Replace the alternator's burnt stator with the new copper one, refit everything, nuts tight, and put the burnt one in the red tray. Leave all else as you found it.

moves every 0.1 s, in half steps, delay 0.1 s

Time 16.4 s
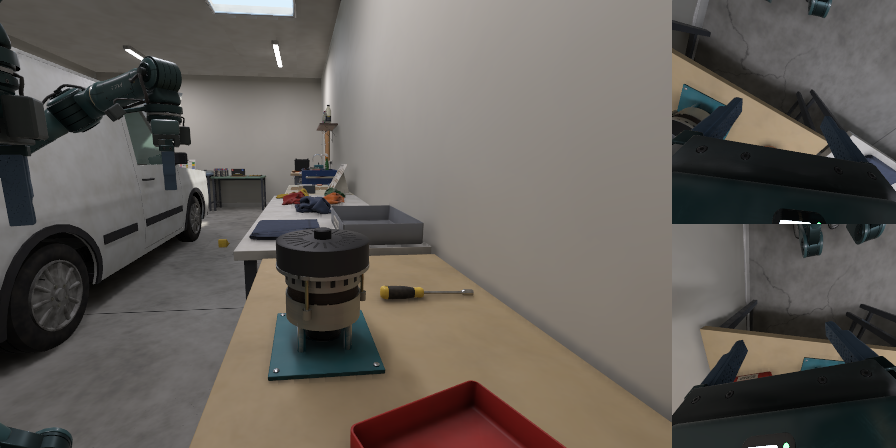C511 R426519327500600500456500590110e385476265 L418517426500600500456500590110e350473457

hold
R500496500 L500496500
R500486500e500486500 L500486500e500486500
R500472500e500470500 L500472500e500470500
R500460500e500460500 L500460500e500460500
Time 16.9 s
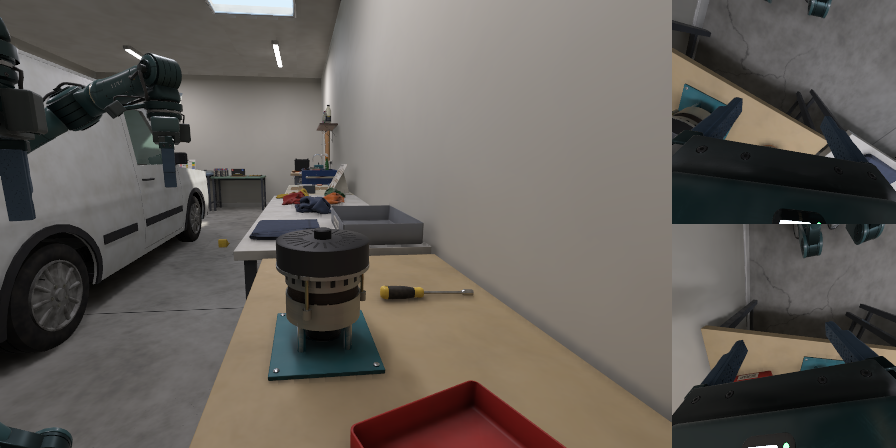C511 R426516327500600500456500590110e385473265 L418513426500600500456500590110e350470457

R500450500e499456502 L500450500e500456497
R500450500e499456502 L500450500e500456497
R500454500e499458502 L500454500e501458498
R500458500e500458500 L500458500e500460500
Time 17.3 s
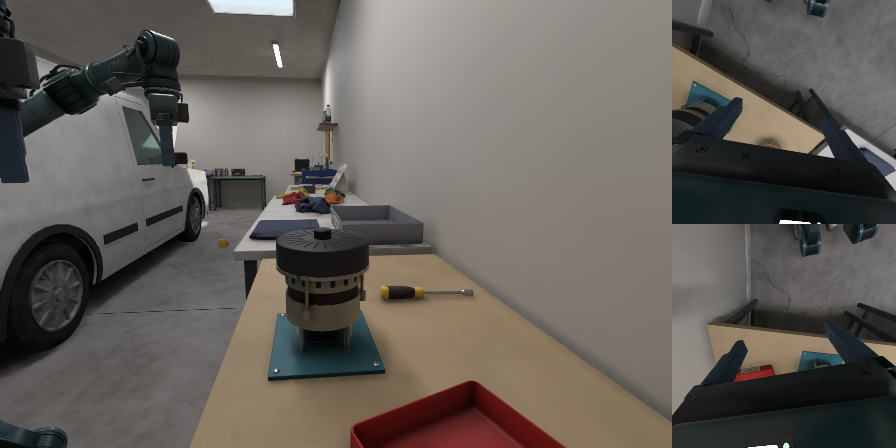C511 R426505327500600500456500590110e385463266 L418503426500600500456500590110e350461457

R500460500e500460500 L500460500e500460500
R500464500e501462498 L500464500e500462500
R500464500e500462500 L500464500e500462500
R500464500e500462500 L500464500e500462500
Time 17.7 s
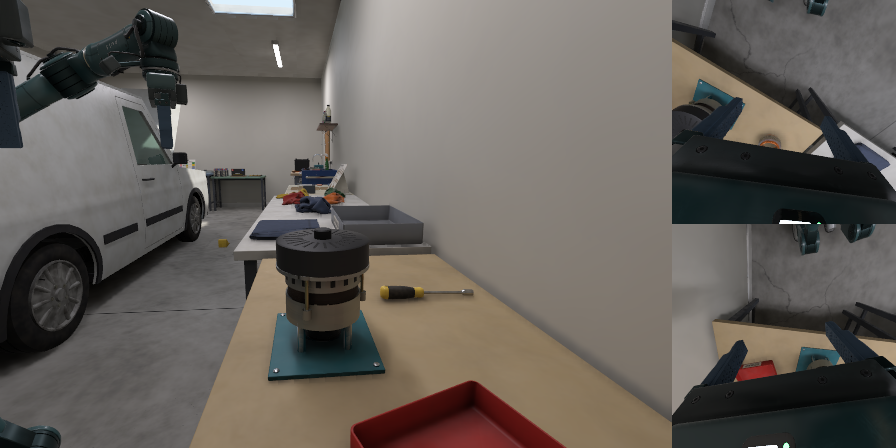C511 R426497327500600500456500590110e385455266 L418494426500600500456500590110e350452457

R500464500e500462500 L500464500e500462500
R500462500e500462500 L500460500e500462500
R500462500e500462500 L500460500e500462500
R500462500e500462500 L500462500e502462501
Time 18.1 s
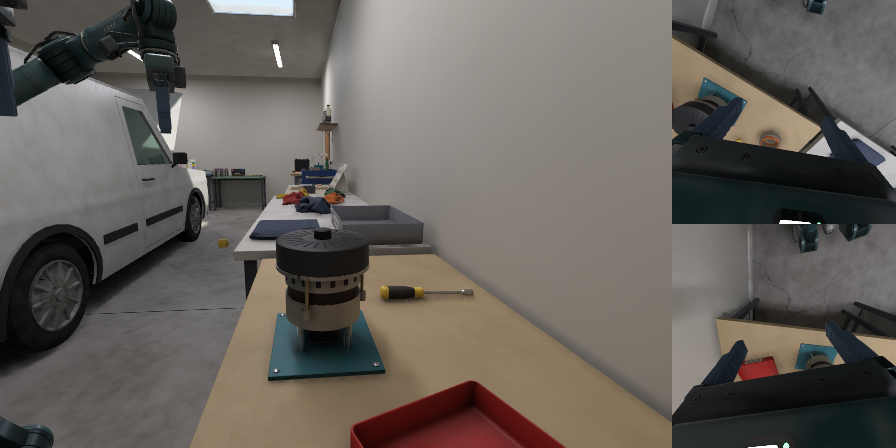C511 R426489327500600500456500590110e385446266 L418486426500600500456500590110e350444457

R500470500e502464497 L500472500e500464503
R500484500e502476497 L500486500e501474506
L500496500
L500500500
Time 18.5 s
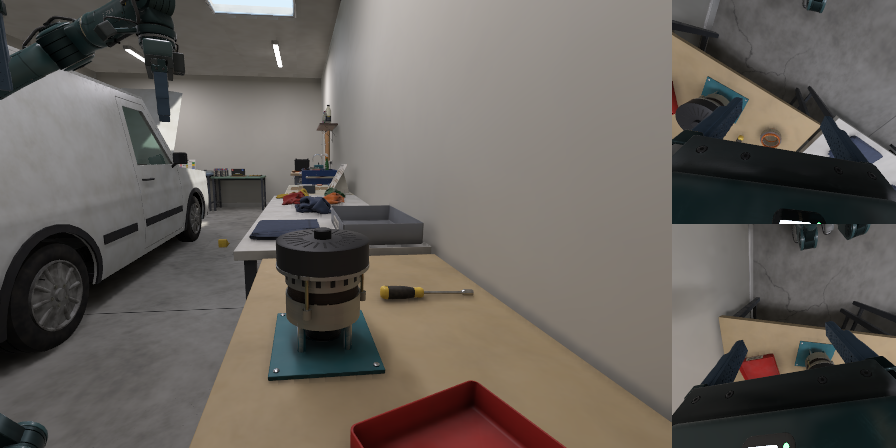C511 R426485327500600500456500590110e385441265 L418482426500600500456500590110e350439458

hold
hold
hold
R500498500500500500460 L499508514500476500460
R500498500500500500460 L500518530500450500460
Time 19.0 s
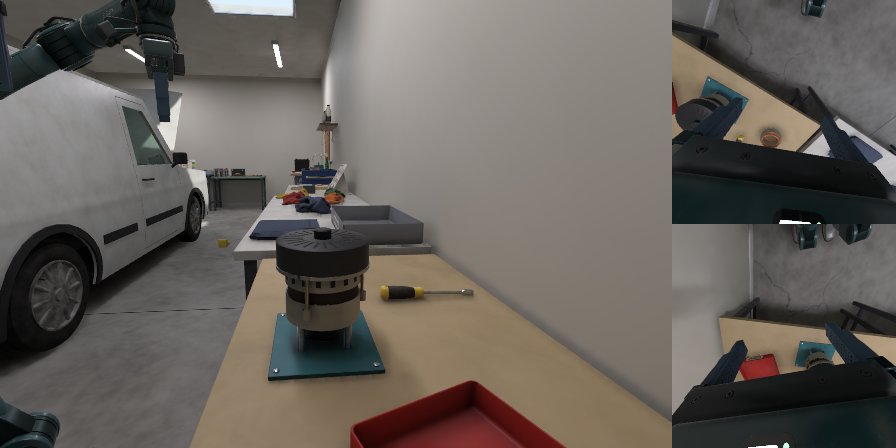C511 R426485327500600500456500590108e385441265 L418483427500600500450500587107e350439458

R500500500500500500460 L501528548500426500460
R500500500500500500461 L501536558500408500462e482500524
L499540564500398500500e480498523
L499540564500394500500e482502521
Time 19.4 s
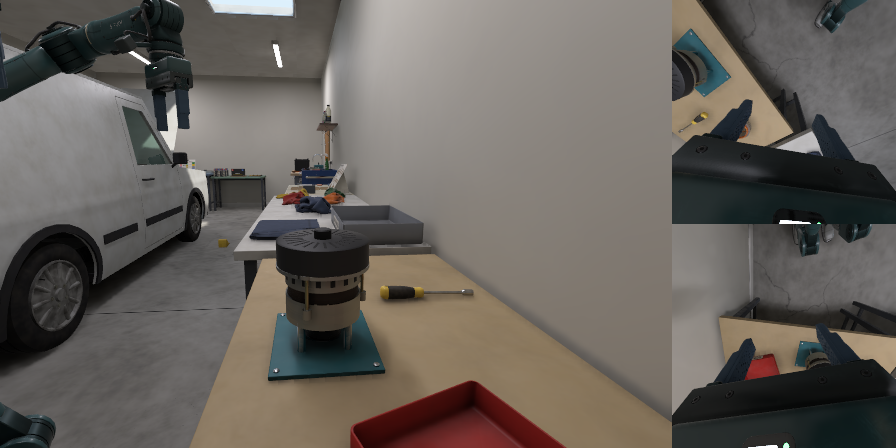C511 R426484327500600500456500590077e385441265 L418489437500600500413500548076e346439463

L499540567500392500500e484504521
L501538566500394500500e486504519
L499538564500396500500e490504517
L501540566500394500500e491518526
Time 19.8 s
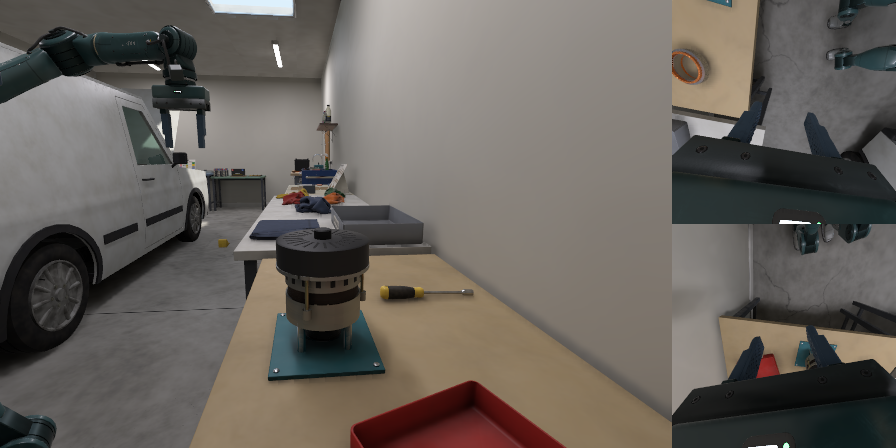C511 R426484327500600500456500590060e385441265 L418499453500600500408500462060e344440467

L501540566501394498500e493530532
L499542567500392500500e494534531
L499540564500394500500e495534529
L501540566500394500500e498530523
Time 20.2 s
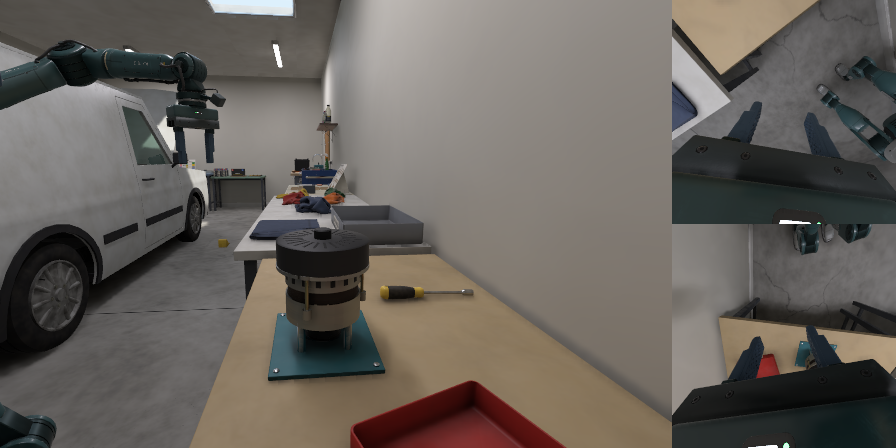C511 R426484327500600500456500590060e385441265 L417508467500600500463500407060e342447474

L502538564500396500500e499532522
L499540564502394501500e500532520
L499540562502398501500e500536520
L499536557501406498500e501530516
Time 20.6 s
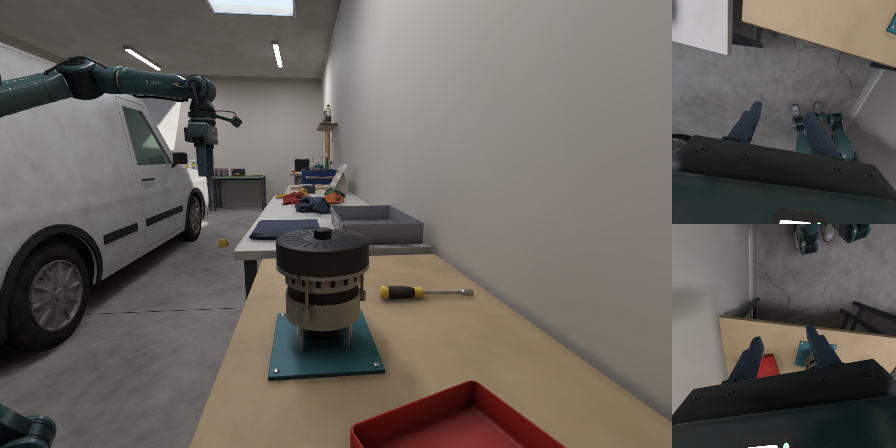C511 R426484327500600500456500590060e385441265 L417515479500600500530500405060e342454478

L501528546501426498500
L500518533500450500500
L499508514500474500500
L500502503
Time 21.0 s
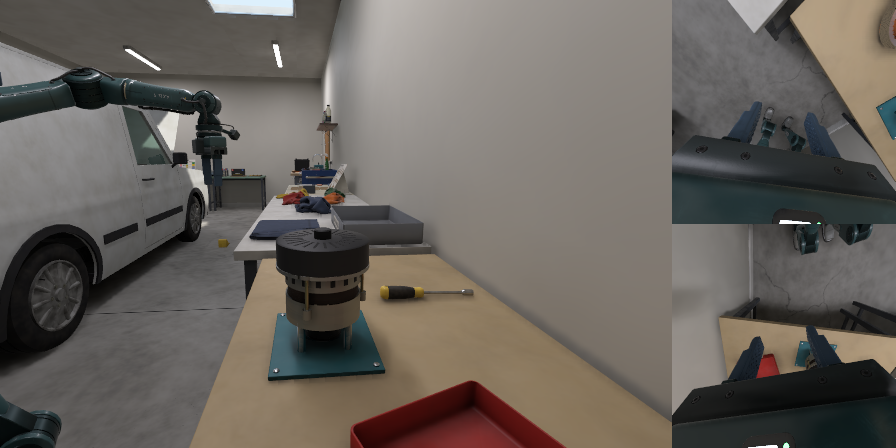C511 R426484327500600500456500590060e385441265 L418521488500600500571500430060e343458479

hold
hold
hold
B505502495
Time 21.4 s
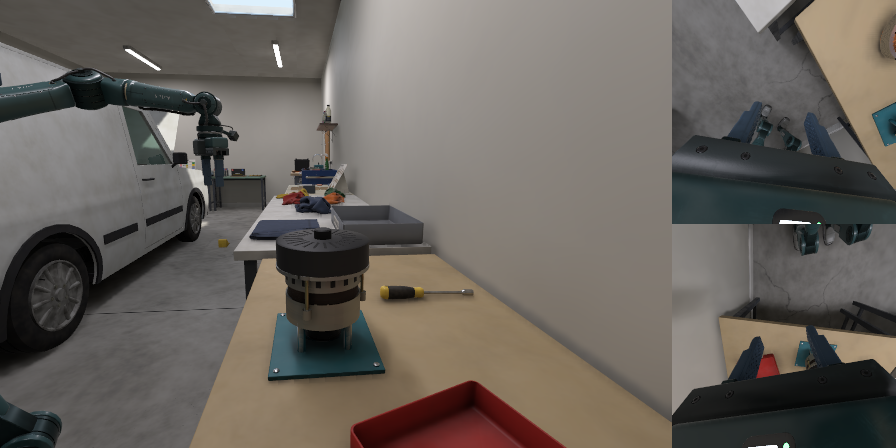C511 R426484327500600500456500590060e385441265 L418521488500600500572500431060e343457479

B513506485
B523510474
B532514464
B540517455
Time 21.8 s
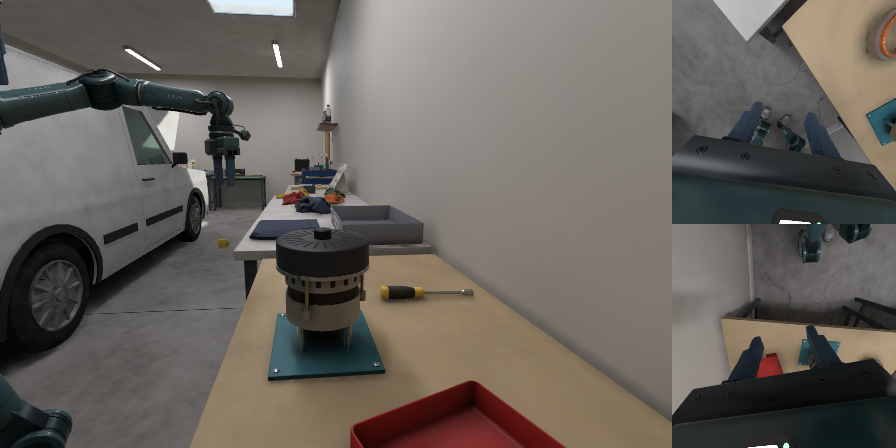C511 R429484326500600500463500593060e384441268 L432520488500600500567500426060e357457484

B547520447
B553522441
B558523435
L502502501 B561524432
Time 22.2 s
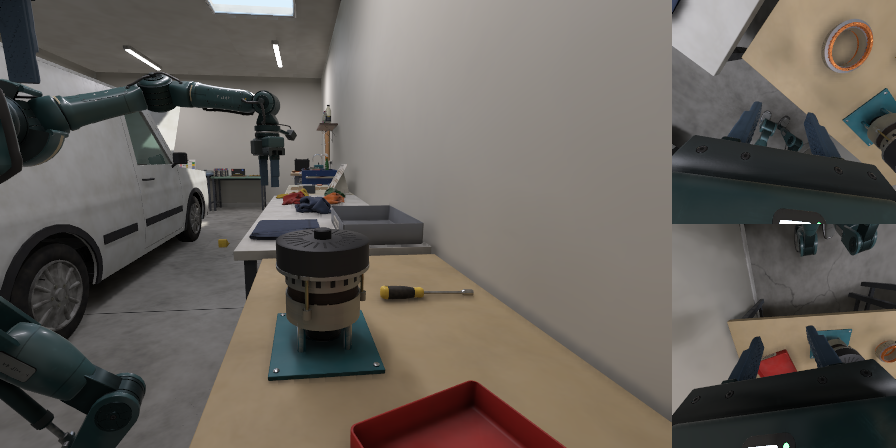C511 R437484324500600500479500598060e382441274 L468521483500600500553500415060e394457492

B563524430
B564525428
B563524430
B560524433
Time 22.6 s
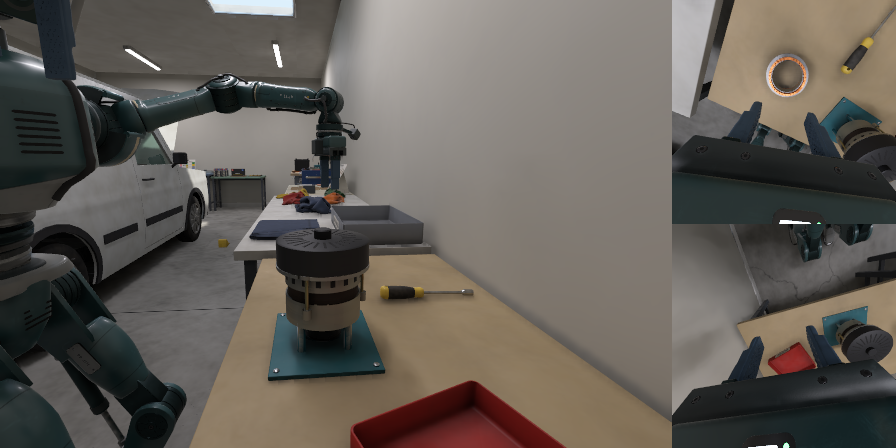C511 R447484319500600500500500600060e382441282 L510521468500600500534500406060e439457492

B556522437
B550520443
B544518451
B536515459
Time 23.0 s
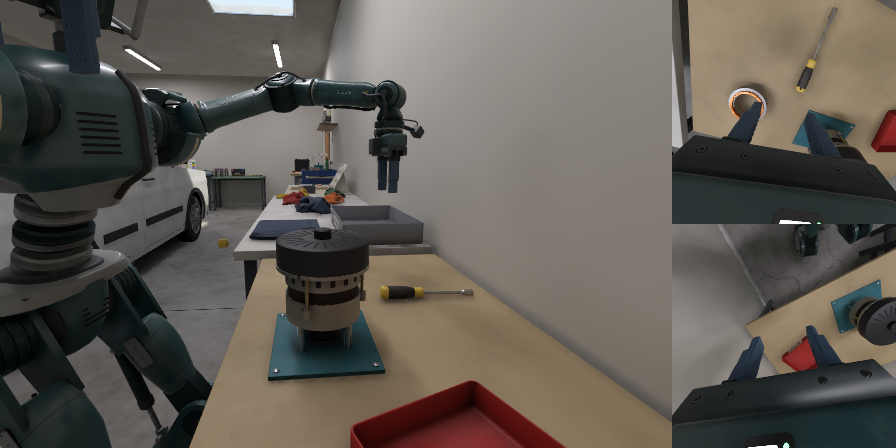C511 R454485313500600500519500598060e384441288 L544521447500600500516500401060e476457486

B527512469
B518508479
B508504490
hold
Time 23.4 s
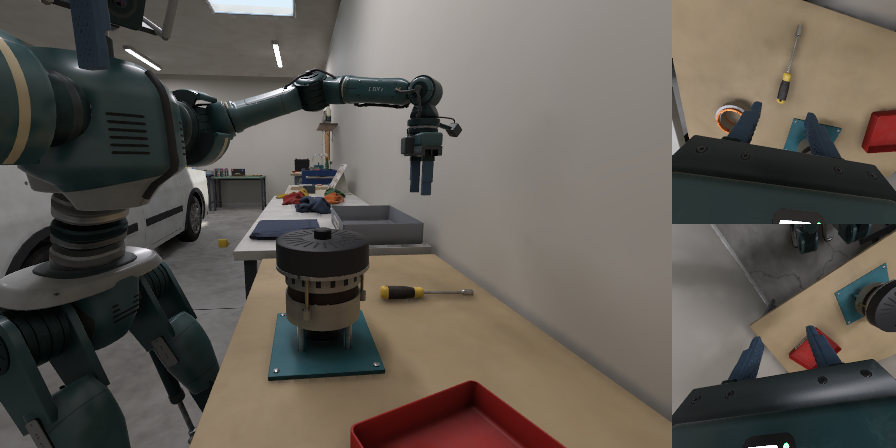C511 R456485311500600500524500597060e384441291 L553521440500600500510500401060e490457481

hold
hold
hold
hold
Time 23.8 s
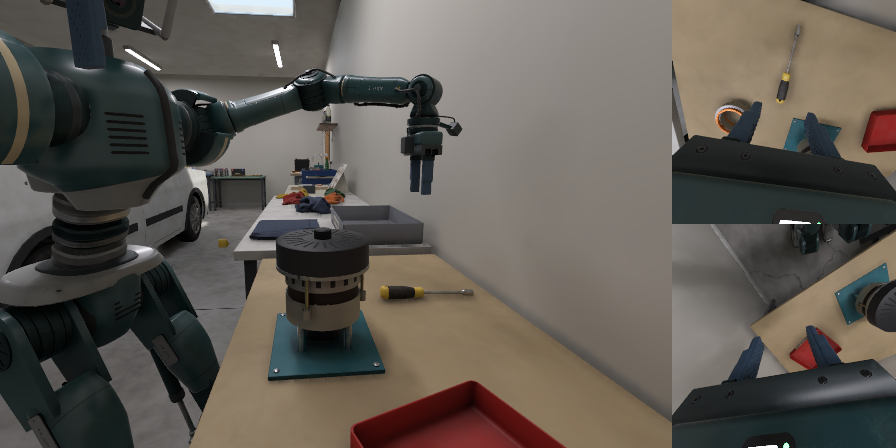C511 R455484311500600500524500597060e384441291 L552521440500600500510500401060e489457482

hold
R500498497501502498500
R499496494502506497500
R497496490504510495500
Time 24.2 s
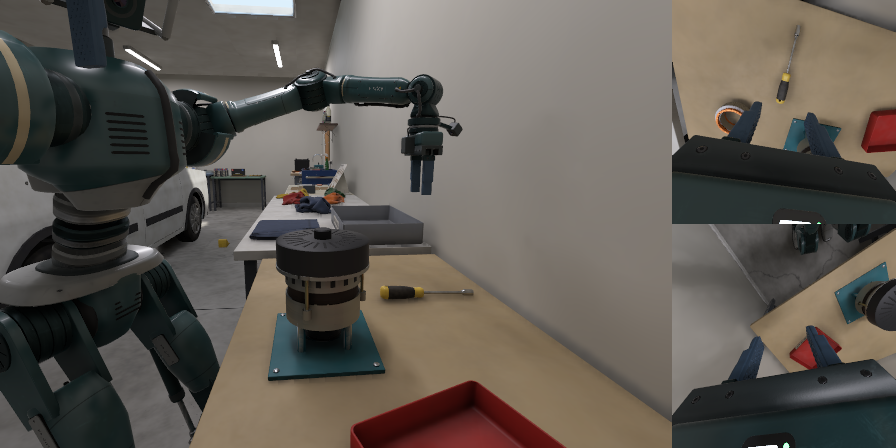C511 R455484310502600501527499596060e383442290 L552521440500600500510500401060e489457482

R494494488505514494500e482510497
R494494485508518493500e478512496
R495492484509520492500e476516495
R494492481510522490500e476522492
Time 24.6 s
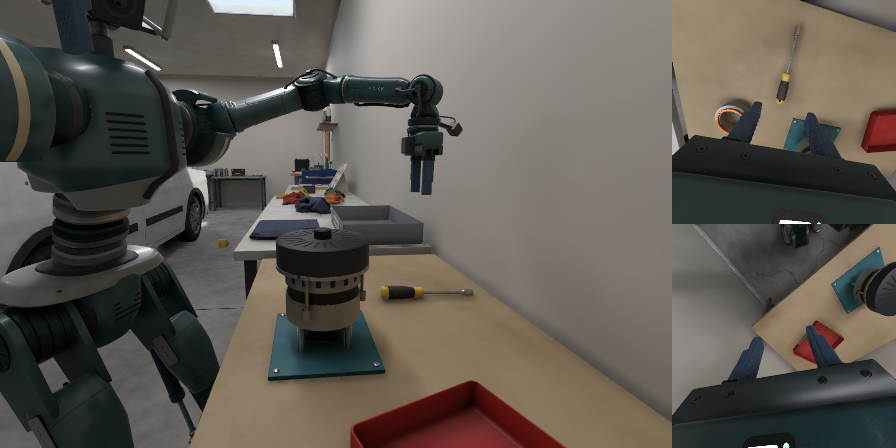C511 R454483308507600505538492592060e379445289 L552521440500600500510500401060e490457482

R494492478513526490500e472526491
R494492478516528489500e473530489
R496492479517530488500e473536489
R497492478520530487500e474542488
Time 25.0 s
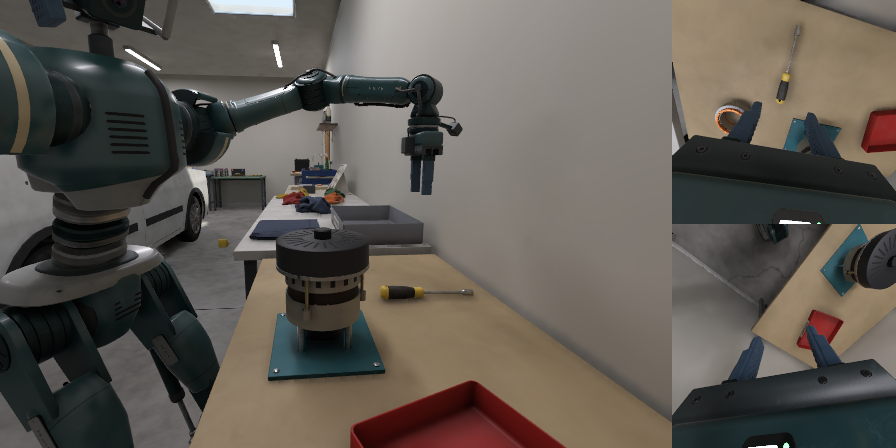C511 R453481303517597514555479581060e373452287 L552521440500600500510500401060e490457482

R498494479522530487500e477546488
R500496483524530488500e482548487
R505496486526530489500e488552486
R510496490530528490500e495554486
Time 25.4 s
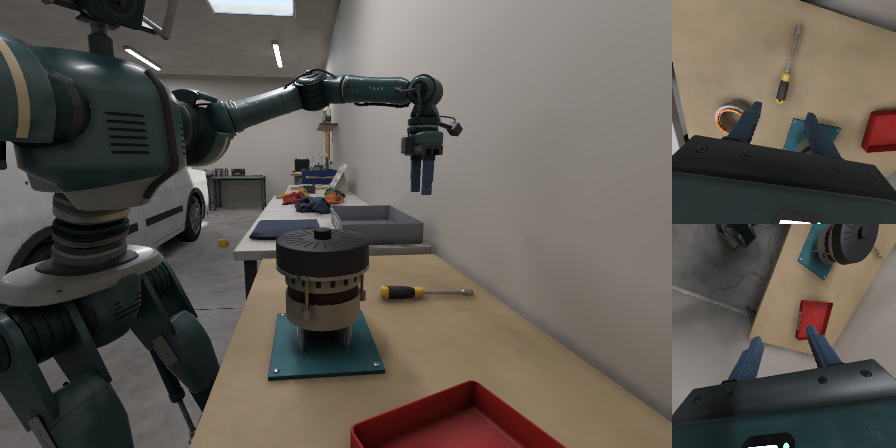C511 R453480299531592526568460561060e369462284 L552521440500600500510500401060e490457482

R515496494532526491500e502554487
R518494499530524493500e511556486
R525492506532522494500e518552486
R530490513534520495500e529548485
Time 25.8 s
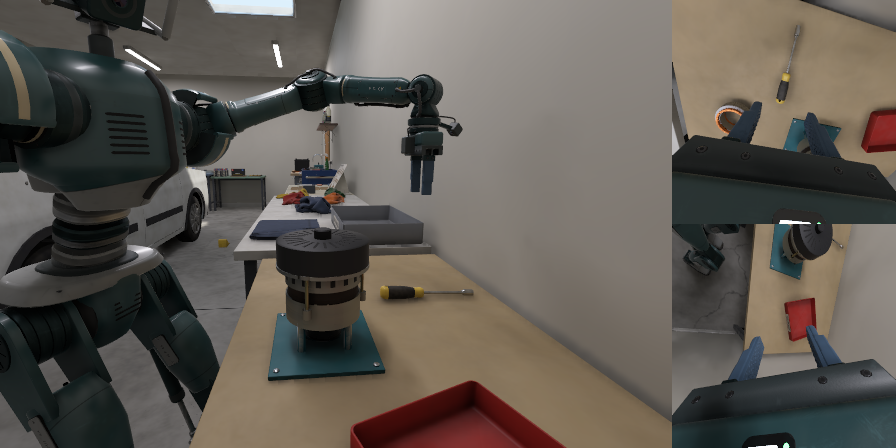C511 R458478300543580542575442533060e371474281 L552521440500600500510500401060e489457482

R534488518532516497500e537548488
R538484523528512499500e544542488
R541478531529510502500e552532491 Le498496499
R544472538528508503500e556520492
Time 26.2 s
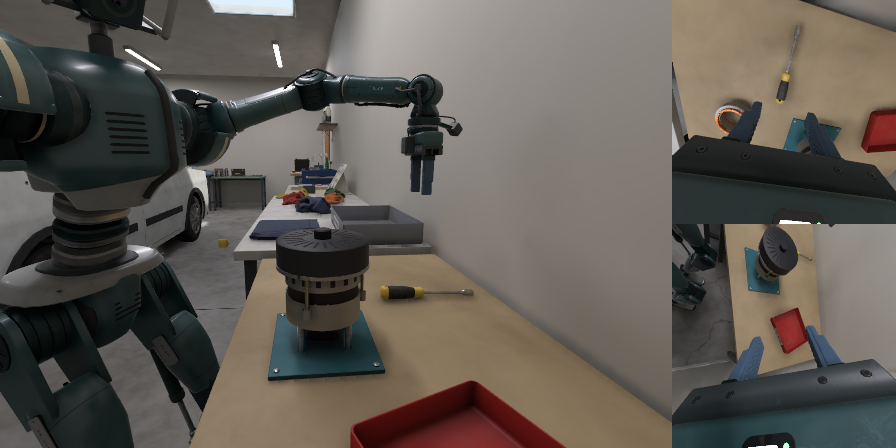C511 R465476304547571553577438516060e380483279 L552521440500600500510500401060e489457482

R546476545520500503500e565512494 Le498498499
R549504542502484504500e570504497 Le500498497
R545532537484470501500e570500500
R542540537476460499500e570490503 Le500504503
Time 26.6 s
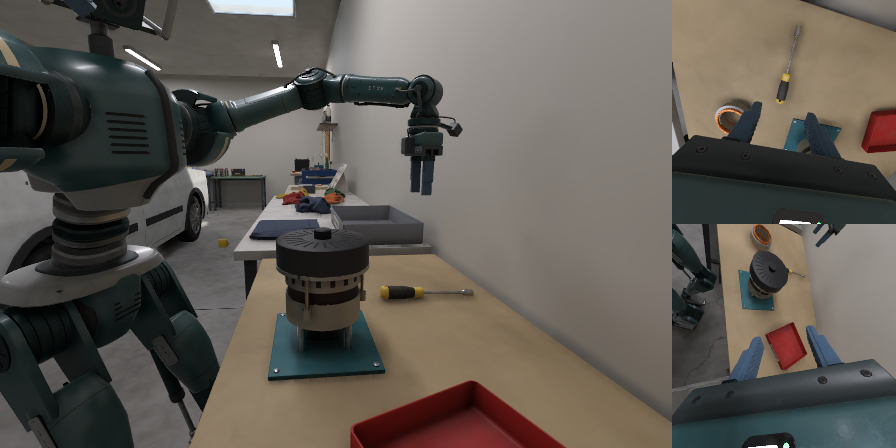C511 R475476313539571559576439522060e395484278 L552521440500600500510500401060e489456481

R539536537471458498500e567480508 Le499506504
R535530537468460499500e566472512
R532528534468460499500e562464514
R528522526468462499500e555460517
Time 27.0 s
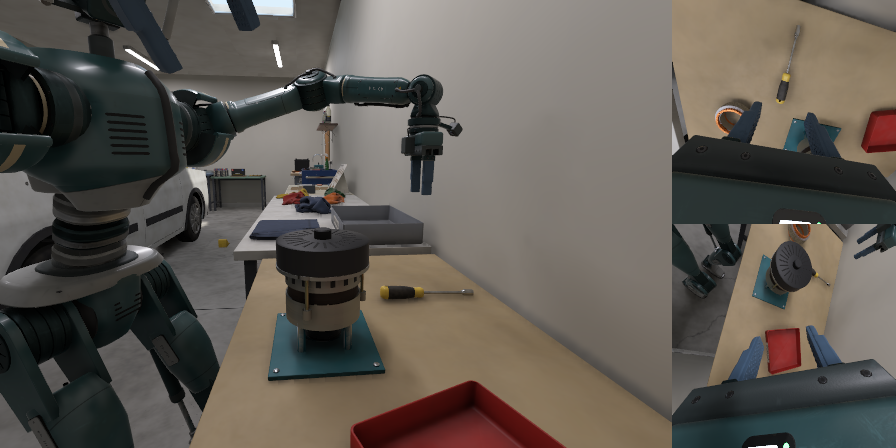C511 R483483321522583551564448557060e409479280 L552521440500600500510500401060e489457481

R523516522467464500500e551458519
R520512517466468502500e547458521
R517510510468470503500e537458521
R514506505470472503500e532456521
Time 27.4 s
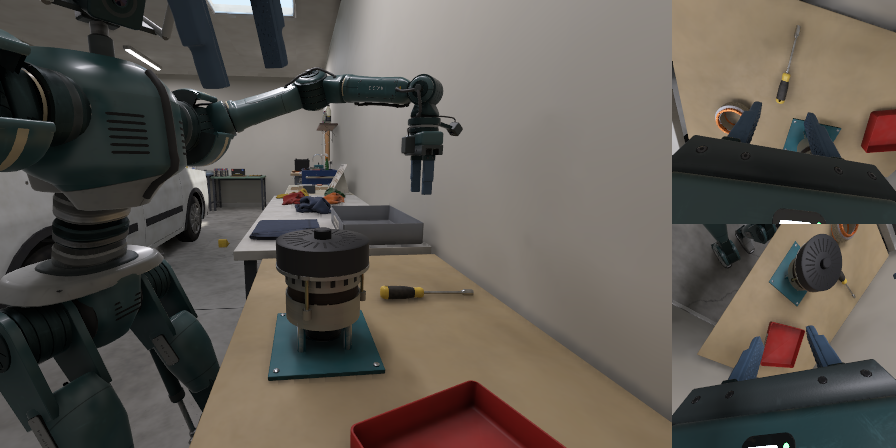C511 R488486325508595531544469584060e419470285 L552521440500600500510500401060e489457481

R512502501470476503500e524456521
R510498497473480502500e520458520
R508496496475482504500e517460520
R506494495478484503500e511464518
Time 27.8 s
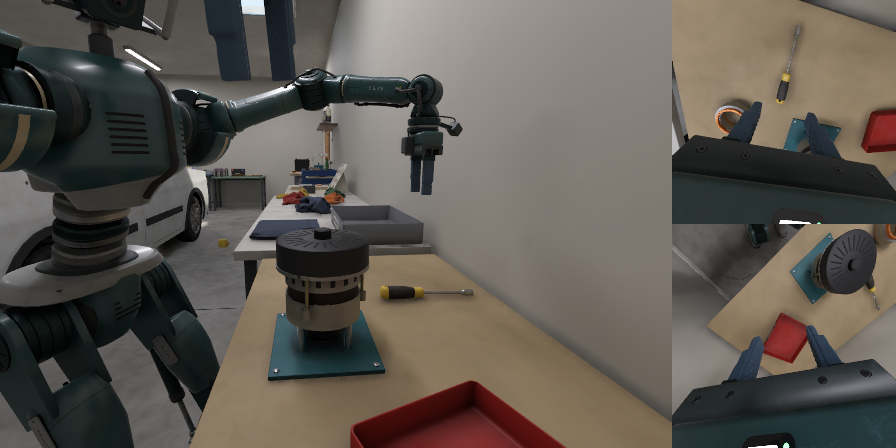C511 R490485325503599512531488594060e424461289 L552521440500600500510500401060e489457481

R505494494480488503500e508470516
R503492492485492504500e508478513
R502494494489494502500e504482511
R501496496492496501500
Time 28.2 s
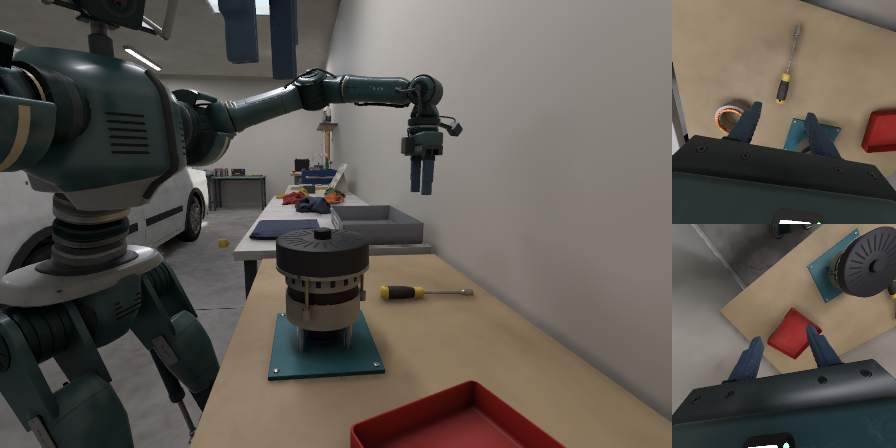C511 R491484323501600501525498597060e425455292 L552521440500600500510500401060e489457481

R500498497494496501500
hold
R500500500
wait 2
L500524500500500500495
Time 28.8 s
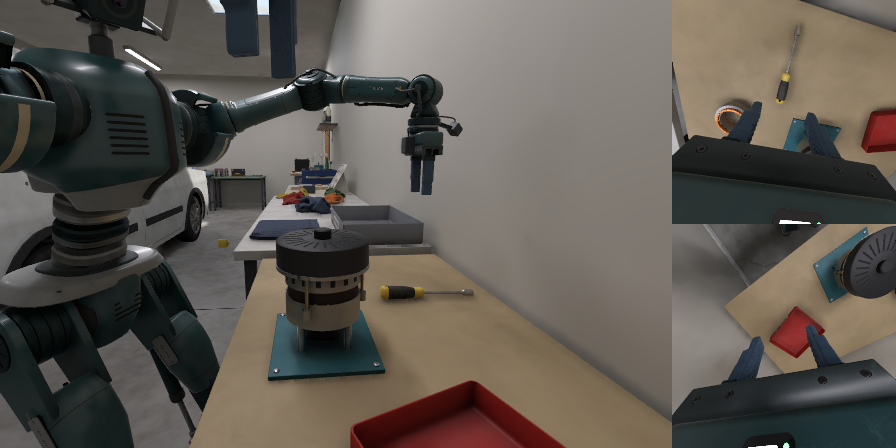C511 R491483323500600500524500597060e426454293 L552521440500600500510500401060e489457481

L500550497e508528506
L500578497e514546508
L502594497
L501604498500502500500
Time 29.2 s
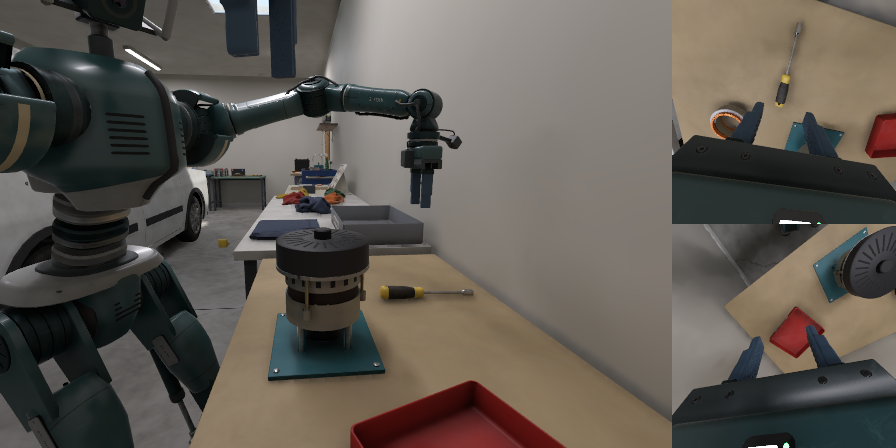C511 R491483323500600500524500597060e426454293 L552536440500600500510500401055e492466482

L500608497
L501602496
L501592496
L501570496
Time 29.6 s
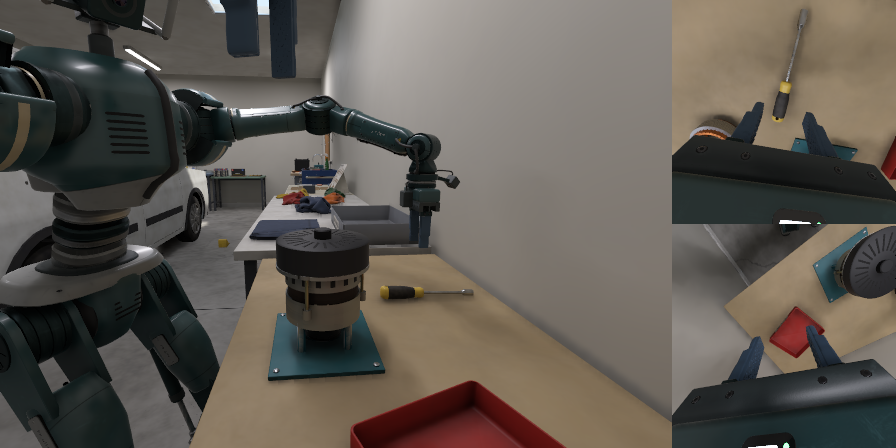C511 R491483323500600500524500597060e426454293 L552558439500600500509500400055e494477480

L501546498
L500522500500502500500
hold
hold
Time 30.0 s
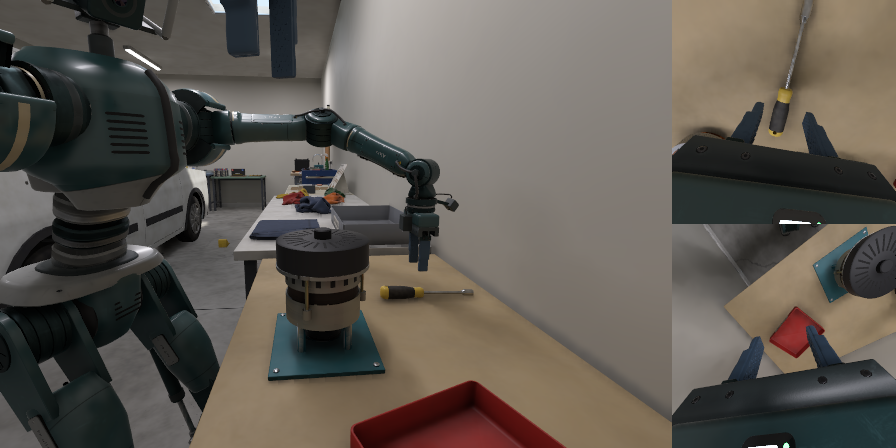C511 R491483323500600500524500597060e426454293 L553564439500600500509500400055e495481478

hold
L500500500
L500504500500500500495
L500522500
L498540499
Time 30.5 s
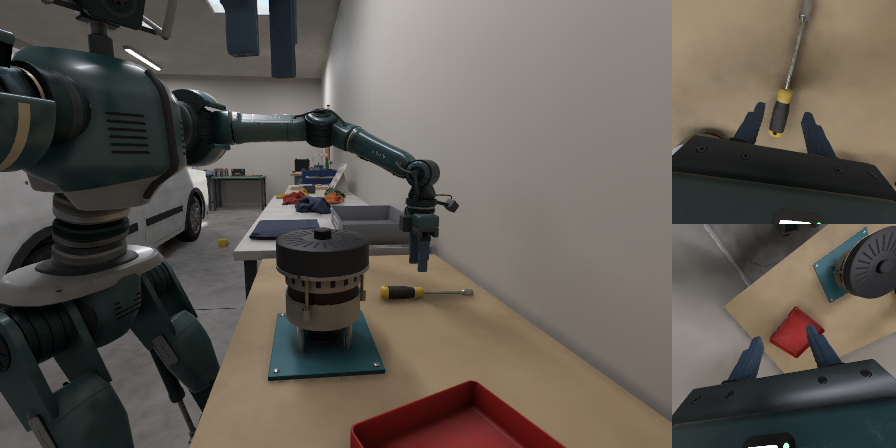C511 R491483323500600500524500597060e426454293 L552567439500600500509500400050e495482478

L498548499
L500550500501498498500
L500548500
L500544500
